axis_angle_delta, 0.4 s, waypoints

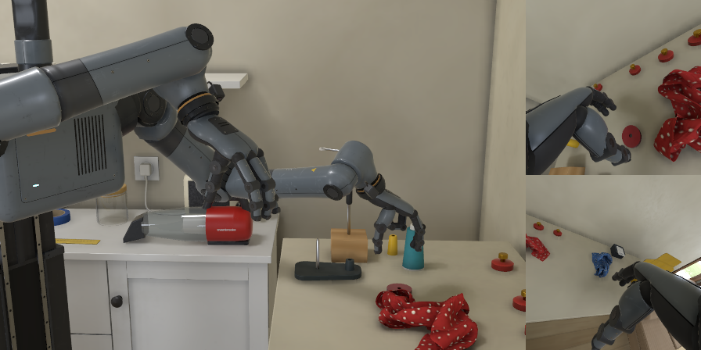R 504 25 341, 0 0 -100, 100 0 0, 96, tips 17 -13 122, 29 106 124, 6 107 125, -18 107 121. L 530 542 117, -1 0 -100, -61 -79 0, 74, tips 17 -2 123, 28 -92 125, 6 -92 125, -13 -40 67. Base. Camera 1125 -736 631, -58 77 -25, 80 60 -1

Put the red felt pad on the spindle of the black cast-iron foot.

right position: 0.0 0.0 0.0
left position: 1.0 1.8 -7.2; rotation: 0.03 -0.02 1.00 14.5; gripper: 7.4; thumb: 0.0 0.0 0.0; index: 0.0 0.0 0.0; middle: 0.0 0.0 0.0; ring: 0.0 0.0 0.0
base: 0.0 0.0 0.0
